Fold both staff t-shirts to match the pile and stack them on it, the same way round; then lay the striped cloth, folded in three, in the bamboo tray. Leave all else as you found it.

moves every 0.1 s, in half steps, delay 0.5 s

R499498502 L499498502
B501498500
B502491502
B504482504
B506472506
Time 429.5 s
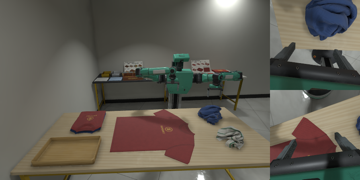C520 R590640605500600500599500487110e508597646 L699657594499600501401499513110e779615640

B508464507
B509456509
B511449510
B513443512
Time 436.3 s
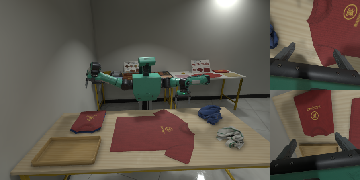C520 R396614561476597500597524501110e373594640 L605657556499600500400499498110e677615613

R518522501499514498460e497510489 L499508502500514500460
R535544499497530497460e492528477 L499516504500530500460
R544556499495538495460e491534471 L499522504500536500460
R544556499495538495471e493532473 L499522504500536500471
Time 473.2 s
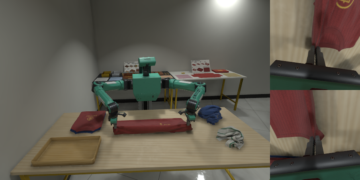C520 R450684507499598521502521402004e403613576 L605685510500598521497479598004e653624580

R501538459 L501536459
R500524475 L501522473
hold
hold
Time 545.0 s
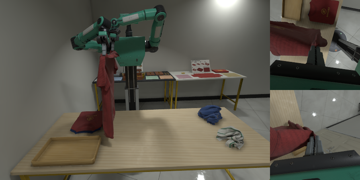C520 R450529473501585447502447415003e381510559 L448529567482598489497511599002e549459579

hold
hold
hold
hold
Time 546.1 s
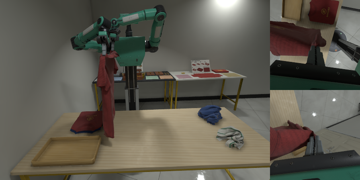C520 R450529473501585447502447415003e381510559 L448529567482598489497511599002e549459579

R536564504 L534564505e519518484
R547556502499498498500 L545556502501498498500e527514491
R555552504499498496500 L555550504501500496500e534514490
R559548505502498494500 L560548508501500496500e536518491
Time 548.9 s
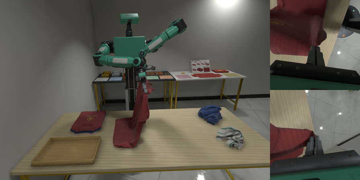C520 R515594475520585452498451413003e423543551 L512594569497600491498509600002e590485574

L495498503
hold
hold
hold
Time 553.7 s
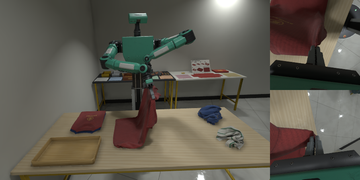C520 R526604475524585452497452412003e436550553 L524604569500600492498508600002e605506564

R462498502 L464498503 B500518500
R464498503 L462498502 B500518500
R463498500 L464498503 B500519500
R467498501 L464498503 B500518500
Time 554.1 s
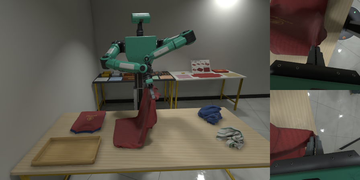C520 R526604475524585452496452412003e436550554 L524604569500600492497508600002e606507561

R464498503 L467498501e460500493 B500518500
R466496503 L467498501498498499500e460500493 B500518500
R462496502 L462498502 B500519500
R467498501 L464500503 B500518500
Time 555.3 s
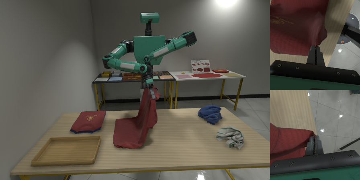C520 R527604475524585452496452412003e440550558 L524604569500600491497509600002e606509556

R475498501 L473498501 B500514500
R473498501 L472498503 B500514500
R475498501 L475498501 B500514500
R476496504 L477498502 B500513500
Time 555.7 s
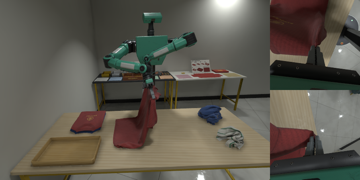C520 R527604475524585453496452412003e442550560 L524604569500600491497509600002e607511555

R479498503 L479498503 B500513500
R481498503 L481498503 B500512500
R481498501 L482498504 B500511500
R483496502 L483498502 B500510500
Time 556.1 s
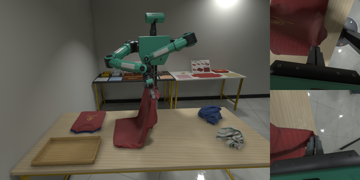C520 R527604475524585453496452412003e444550562 L524604569500600491497509600002e607511556

R483496502 L482498504 B500509500
R485498502 L484498504 B500508500
R487498503 L487498503 B500508500
R489498503 L489498501 B500507500
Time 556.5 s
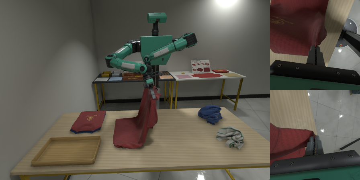C520 R527604475524585453496452412003e446550564 L525604569500600491497509600002e607512556

R491498504 L491498502 B500506500
R493498502 L493498502 B500505500
R493496502 L493498504 B500505500
R495496503 L495498503 B500504500
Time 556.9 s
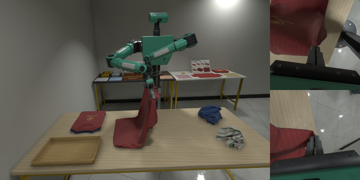C520 R527604475524585453497452412003e447550565 L524604569500600491497509600002e608513556

L497498503
R499498504 L499498502 B500501500
hold
hold
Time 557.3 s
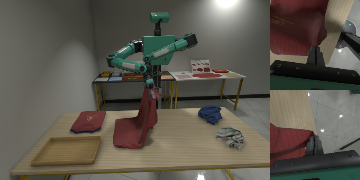C520 R527604475524585453496452412003e448550566 L525604569500600491497509600002e608514556

hold
hold
hold
hold
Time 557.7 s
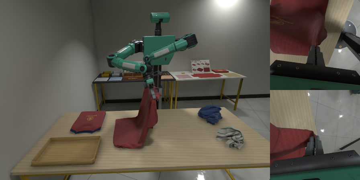C520 R527604475524585453497452412003e448549567 L525604569500600491497509600002e608514556

hold
hold
hold
Re505504497 Le502506501
hold
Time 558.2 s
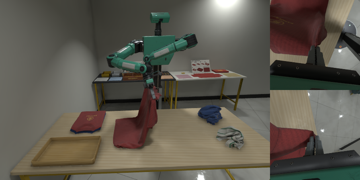C520 R527604475524585453497452412003e448549567 L525604569500600491497509600002e609514556

Re503510497 Le504508501
R501494502
Re503512497 Le506512500
Re503512497 L501494502e506512500
Re503518497 Le506516502
Re503516495 Le506514502
R503496503e503516495 Le506514502
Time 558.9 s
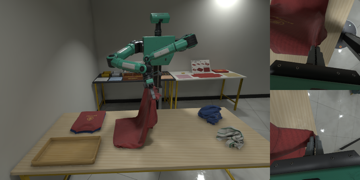C520 R527604475524585453496452412003e448550567 L524604569500600491497509600002e609514557

Re503518495 Le506516502
Re503520495 L503498505e506518502
Re503520495 L503498505e506520502
Re503522495 Le506520502
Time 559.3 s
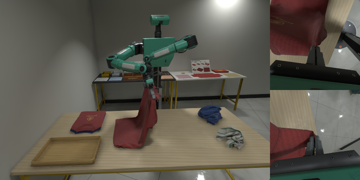C520 R527604475524585453497452412003e448553567 L524604569500600491497509600002e610516557

Re503522495 Le507520504
Re503524495 Le507522504
Re503524495 Le507524504
Re505524495 Le507524504
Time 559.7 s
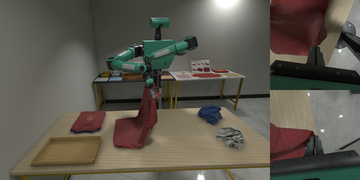C520 R527604475524585453496452412003e447556566 L525604569500600491497509600002e611519557

Re505524495 L501498504e507524504
Re505524495 Le505524505
Re505526495 Le507526506
Re505528495 Le507526506
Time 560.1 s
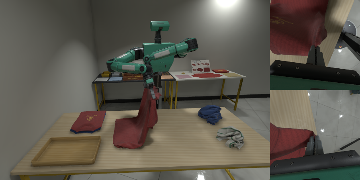C520 R527604475524585453497452412003e447560566 L524604569500600491497509600002e612522558

R503496503e505526495 Le507526506
Re507526496 Le507526506
Re507526496 Le505528505
Re507524496 Le505528505
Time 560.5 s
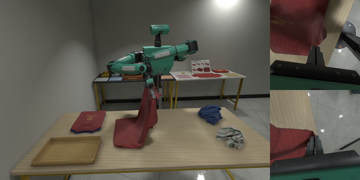C520 R527604475524585453496452412003e447565565 L524604569500600491497509600002e613527559

Re507524496 L503498505e505526505
Re507524496 Le505526505
Re507524496 Le505526505
Re507524496 Le502526507
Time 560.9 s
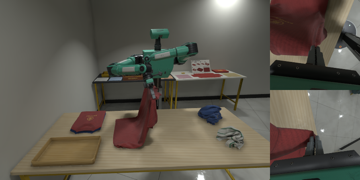C520 R527604475524585453496452412003e447570565 L524604569500600491497509600002e614531561

Re509524496 L501498502e502526507
Re509524496 Le502528507
Re509524496 Le502528507
Re509524496 Le502528507
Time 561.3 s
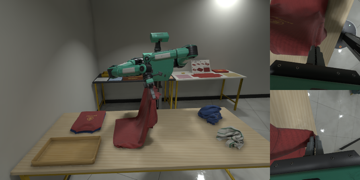C520 R527604475524585453496452412003e448575564 L524604569500600491497509600002e615536562

R503498505e512524495 L501498504e502528507
Re512524495 Le500528508
Re512524495 Le500528508
Re512524495 Le502528509
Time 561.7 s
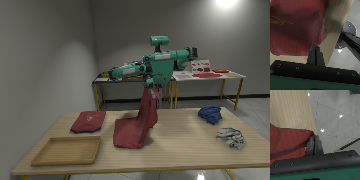C520 R527604475524585453496452412003e449579564 L524604569500600491497509600002e616541564

Re514524495 Le502530509
Re514524495 L503500503e500530508
Re514522495 Le500528508
Re513520497 L501498504e498524506
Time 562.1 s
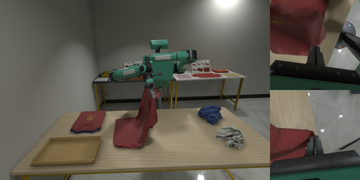C520 R527604475523585453496452412003e450584563 L524604569500600491497509600002e616546566

Re511518497 Le498522506
Re511514497 Le499520504
Re511514497 Le499520504
Re509514496 L503500503e499518504
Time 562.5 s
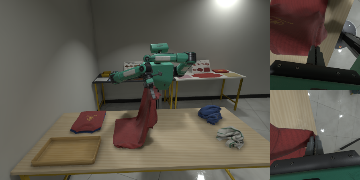C520 R527604475523585453496452412003e452589563 L525604569500600491497509600002e616551568

Re509512498 Le499518504
R503498503
Re507510498 Le498512501
hold
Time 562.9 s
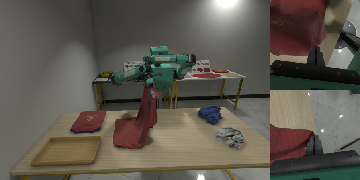C520 R527604475523585453496452412003e454592563 L524604569500600491497509600002e616555570

Re507510498 Le498512499
hold
hold
hold
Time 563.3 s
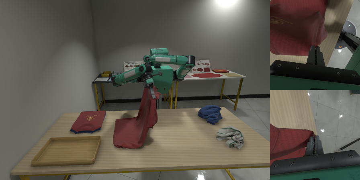C520 R527604475524585453496452412003e455594563 L525604569500600491497509600002e616558571

hold
hold
hold
hold
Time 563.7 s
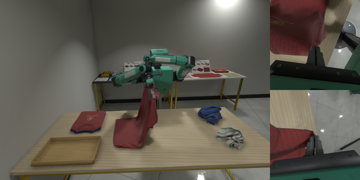C520 R527604475523585453496452412003e455595562 L525604569500600491497509600002e616559571

hold
R505502503 L505502503
R522520504 L522520504
R541540503 L541540503
R553552502500498500500 L553550502
R555552502 L555552502
R553552504502500499500 L553552504
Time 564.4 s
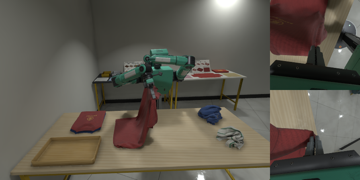C520 R527604475523585452496452412003e455595562 L525604569500600491497509600002e616559571

R551550503 L550552505e550526491
R551550503 L553552504e552526493
R553552504 L553552504e552528493
R551550503 L553550504
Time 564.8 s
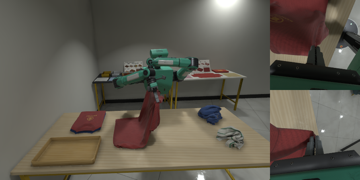C520 R534611476524585453497452412003e458598561 L531611569500600491497509600002e623562569

R551552503500498500500 L551552503
R551552503 L551550503
R551552503 L551552503
R551552503500500500500 L551552503
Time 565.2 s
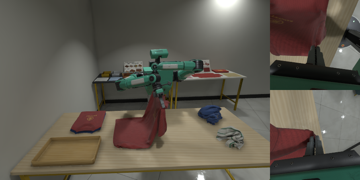C520 R546624476524585454496453412003e463603558 L543624569500600491497509600002e633568567

R551550503502500499500 L551552503
R549552503 L551550503e550530505
R549550503 L551550503502500501500e550530507
R549550503 L551550503
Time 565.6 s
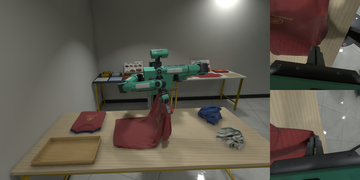C520 R556635476525585454497453412003e469608556 L553635570500600491497509600002e643574566

R549552503 L551552503
R551552503 L549552503
R549552503 L549552503
R549550503500498500500 L549550503
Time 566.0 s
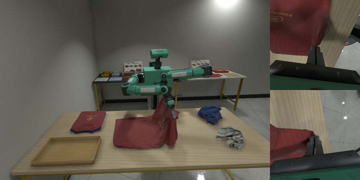C520 R565645476525586455496455411003e476613554 L562645570500600491497509600002e654580566

R549550503 L548550505
R549550503502500499500 L548552505
R549550503 L549552503
R547552502 L549552503e545530525
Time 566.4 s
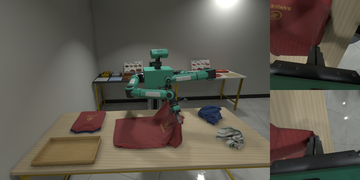C520 R577657476525586455496455411003e485618552 L574657570500600492497508600002e664587568

R546552504 L549550503
R546550504 L548550505
R548550505 L547550502
R549550503501498498500 L549552503
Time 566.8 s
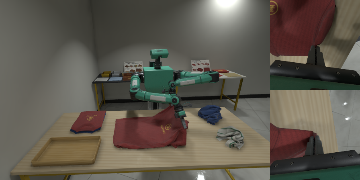C520 R586667477526586456497456410003e494623552 L583667571500600491497509600002e674595572

R547550502 L549550503
R549550503502500501500 L549550503
R549548503503500503500 L549550503
R550548505 L549548503500500500500
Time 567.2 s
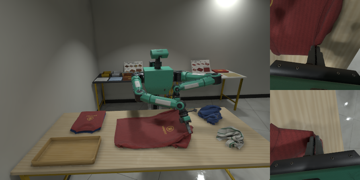C520 R598679477526586457496456410003e505628553 L595679571500600491497509600002e684601577

R545544504501500502500 L546544504e535520538
R528528503 L530528504e520510524
Le504504507
hold
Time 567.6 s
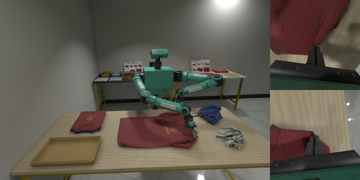C520 R609691477526587458497458409003e518633555 L606690571500600491497509600002e693609584

R495498503501500498500
hold
hold
R497496503500500500524 L499498502500500500525
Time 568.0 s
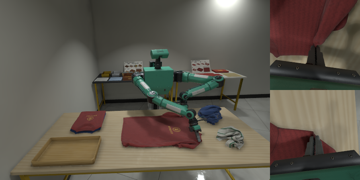C520 R617698477524588460498459409003e534636561 L614698572500600491497509600002e700613592

hold
hold
hold
R497488503 L497490503
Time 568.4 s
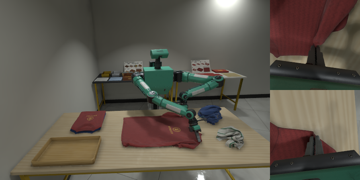C520 R617698477525588460497459409003e534636561 L614698572500600491497509600002e700613592

R495472503 L497474505
R491458504 L498460506
R491454504 L498456508
R493454504 L497456505
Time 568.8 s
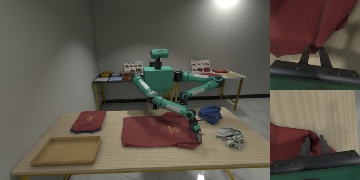C520 R616698477525588460498459409027e534636561 L614698572500600491497509600027e700613592

R493454502 L498458508
R491464502 L498466506
R495482503 L499482504
R497494503
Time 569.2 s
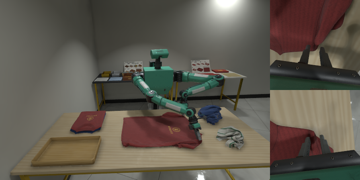C520 R616694477525588460497459409027e532634560 L614694572500600491497509600027e700611593

hold
hold
hold
hold
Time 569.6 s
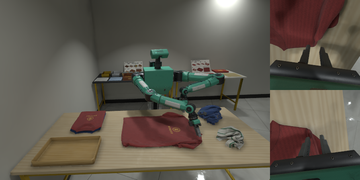C520 R615685477525588460497459409027e528630558 L613685573500600491497509600027e701607594

R495498503 L496498501
hold
R496498501 L496498501
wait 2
R463478515506500508522 L501496498500500500522
R426460528510502515500 L502492494502500501500e499488502
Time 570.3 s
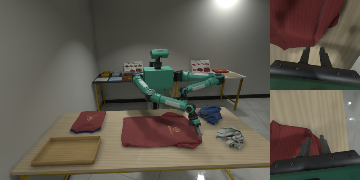C520 R615685477525588460497459409027e528630558 L613685573500600491497509600027e701607594

R402450532511504520500 L502490492e503490505
R404452534513502520500 L500490494
R406452533515502521500 L503492495502500499500
R409454531513502520500 L504492493
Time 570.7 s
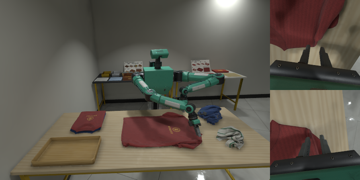C520 R614685477525588460497459409027e528630558 L613685573500600491497509600027e701607594

R405464530512502516500 L504492493
R401472529511502511500 L502492492502500501500
R397484528511502507500 L502492492
R398492526510500503500 L502492492
